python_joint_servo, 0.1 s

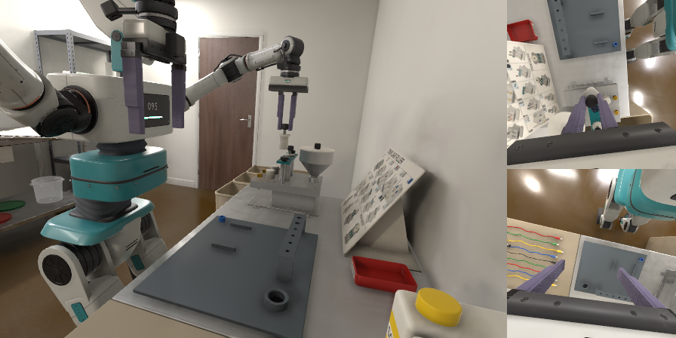R joints 144 55 -105 112 129 -107 58, 330 -253 347, 0 0 -100, 0 100 0, 128. L joints 130 30 -115 70 -57 99 -60, 520 226 325, 0 1 -100, -100 8 0, 26. Torso joints 353. Base. Camera 618 -711 394, -21 95 -24, 97 22 6
right.servo_j([2.510, 0.967, -1.834, 1.951, 2.256, -1.859, 1.015])
right.gripper.move(0.128)
left.servo_j([2.263, 0.519, -2.016, 1.219, -1.002, 1.728, -1.040])
left.gripper.move(0.026)
torso.move(0.353)
base.move(0.000, 0.000, 0.000)

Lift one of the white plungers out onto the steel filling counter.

right.servo_j([2.510, 0.968, -1.834, 1.951, 2.256, -1.858, 1.015])
left.servo_j([2.197, 0.529, -2.034, 1.350, -1.026, 1.592, -0.948])
left.gripper.move(0.000)
